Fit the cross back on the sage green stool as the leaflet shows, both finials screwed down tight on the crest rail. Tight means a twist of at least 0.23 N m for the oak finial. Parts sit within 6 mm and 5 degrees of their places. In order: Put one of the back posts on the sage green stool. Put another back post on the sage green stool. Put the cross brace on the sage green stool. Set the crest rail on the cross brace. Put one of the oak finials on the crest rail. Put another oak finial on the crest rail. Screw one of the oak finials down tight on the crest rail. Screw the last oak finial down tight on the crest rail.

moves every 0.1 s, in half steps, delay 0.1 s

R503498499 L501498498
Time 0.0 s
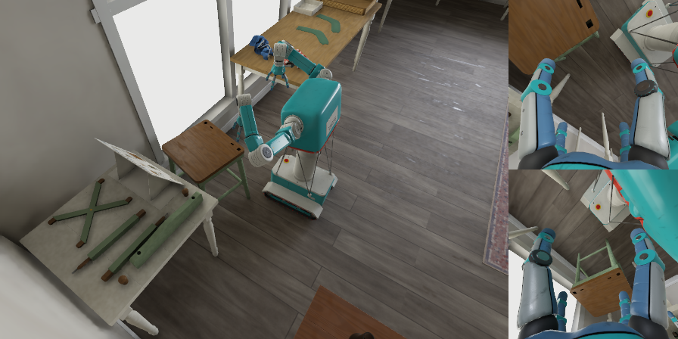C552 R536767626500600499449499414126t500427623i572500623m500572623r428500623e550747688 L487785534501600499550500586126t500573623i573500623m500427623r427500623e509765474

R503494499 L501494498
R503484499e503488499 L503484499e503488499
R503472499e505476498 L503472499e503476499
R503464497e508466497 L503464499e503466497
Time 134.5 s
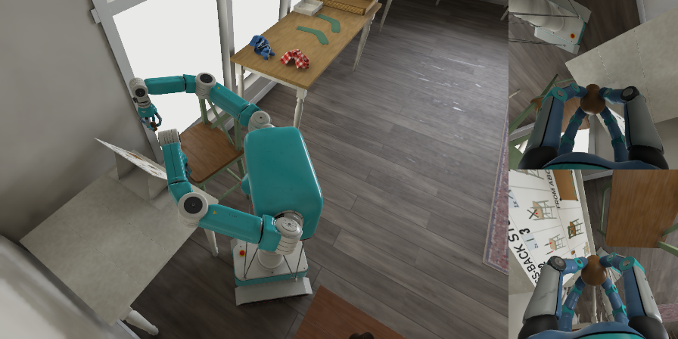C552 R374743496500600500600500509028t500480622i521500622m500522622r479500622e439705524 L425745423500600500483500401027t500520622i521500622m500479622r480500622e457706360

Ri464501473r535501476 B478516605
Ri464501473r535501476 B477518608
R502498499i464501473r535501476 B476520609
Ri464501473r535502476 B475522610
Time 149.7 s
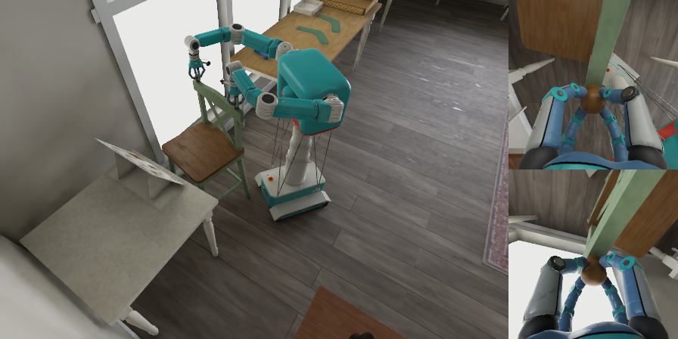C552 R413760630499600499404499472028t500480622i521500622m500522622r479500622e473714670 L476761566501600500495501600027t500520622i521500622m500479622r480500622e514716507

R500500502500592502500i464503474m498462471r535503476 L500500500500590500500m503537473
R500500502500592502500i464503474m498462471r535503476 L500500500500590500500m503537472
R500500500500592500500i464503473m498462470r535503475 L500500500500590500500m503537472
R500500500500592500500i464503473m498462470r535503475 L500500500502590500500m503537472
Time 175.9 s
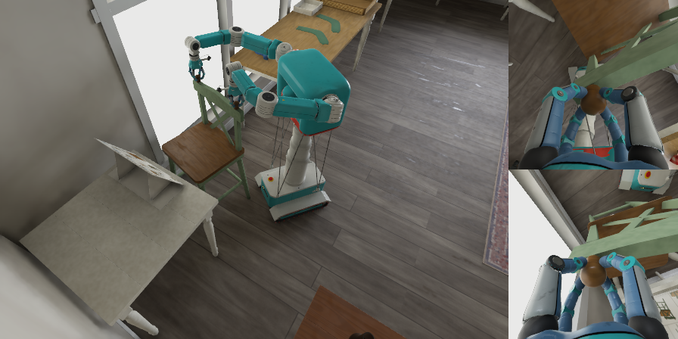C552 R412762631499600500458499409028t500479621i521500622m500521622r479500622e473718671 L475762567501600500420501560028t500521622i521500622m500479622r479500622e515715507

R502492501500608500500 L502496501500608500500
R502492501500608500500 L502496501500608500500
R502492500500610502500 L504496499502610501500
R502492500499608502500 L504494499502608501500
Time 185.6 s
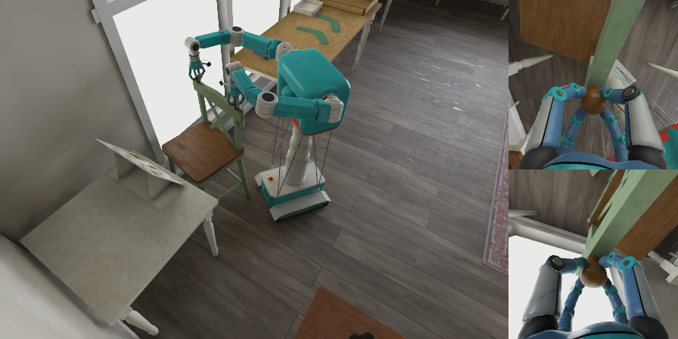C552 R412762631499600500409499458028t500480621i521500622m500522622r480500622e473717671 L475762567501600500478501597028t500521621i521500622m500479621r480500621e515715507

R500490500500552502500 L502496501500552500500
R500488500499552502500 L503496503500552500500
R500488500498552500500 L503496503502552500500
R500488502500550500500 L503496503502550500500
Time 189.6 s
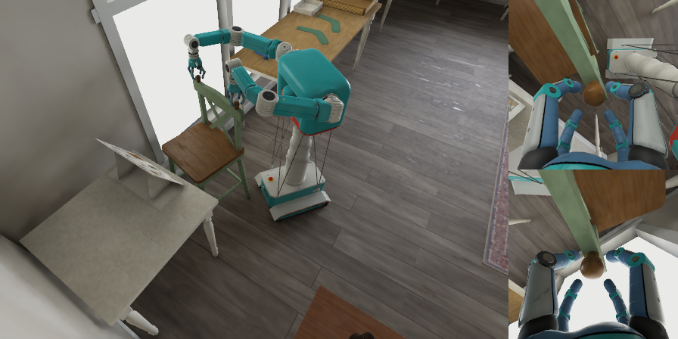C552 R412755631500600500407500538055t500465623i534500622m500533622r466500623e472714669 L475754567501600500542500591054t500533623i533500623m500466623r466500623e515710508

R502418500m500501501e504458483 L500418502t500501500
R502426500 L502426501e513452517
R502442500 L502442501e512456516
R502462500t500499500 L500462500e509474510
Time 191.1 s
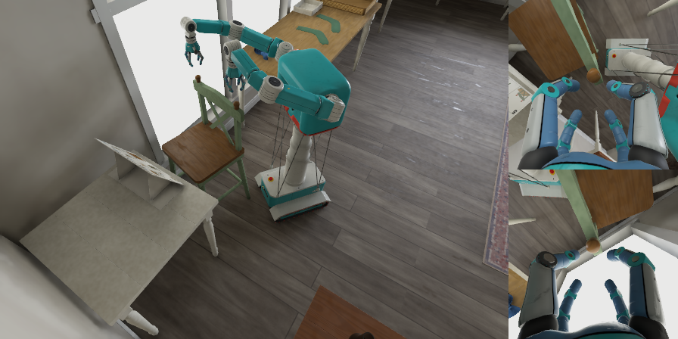C552 R412736631500600500407500538056t500465623i534500623m500535623r465500623e472706664 L475735567501600500542500591055t500534623i534500623m500466623r466500623e519698512

done
